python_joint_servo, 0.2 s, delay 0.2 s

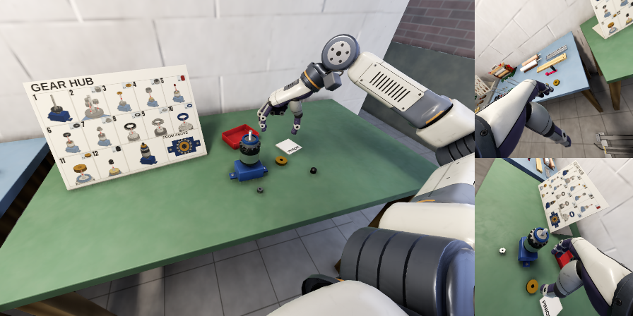R joints 134 93 -111 108 109 -77 -22, 438 -424 995, 0 0 -100, 77 64 0, 70, tips 15 4 124, 24 89 125, 6 89 125, -10 40 66, -22 39 59. L joints -50 82 95 110 93 -98 13, 376 499 1090, 0 0 -100, -100 0 0, 96, tips 15 12 123, 21 -106 124, 4 -106 125, -13 -107 122, -28 -104 102. Torso joints 572. Base. Head -36 41. Camera 119 -49 1292, 62 -44 -65, -58 -81 0
right.servo_j([2.333, 1.619, -1.941, 1.879, 1.904, -1.352, -0.389])
right.gripper.move(0.070)
right.move_thumb(0.015, 0.004, 0.124)
right.move_index(0.024, 0.089, 0.125)
right.move_middle(0.006, 0.089, 0.125)
right.move_ring(-0.010, 0.040, 0.066)
right.move_little(-0.022, 0.039, 0.059)
left.servo_j([-0.864, 1.439, 1.664, 1.921, 1.617, -1.717, 0.221])
left.gripper.move(0.096)
left.move_thumb(0.015, 0.012, 0.123)
left.move_index(0.021, -0.106, 0.124)
left.move_middle(0.004, -0.106, 0.125)
left.move_ring(-0.013, -0.107, 0.122)
left.move_little(-0.028, -0.104, 0.102)
torso.move(0.572)
base.move(0.000, 0.000, 0.000)
head.move(-0.620, 0.711)

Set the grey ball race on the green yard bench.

right.servo_j([2.316, 1.458, -1.876, 1.962, 1.914, -1.300, -0.150])
right.move_index(0.023, 0.089, 0.125)
right.move_middle(0.007, 0.089, 0.125)
left.servo_j([-0.864, 1.440, 1.665, 1.922, 1.617, -1.718, 0.222])
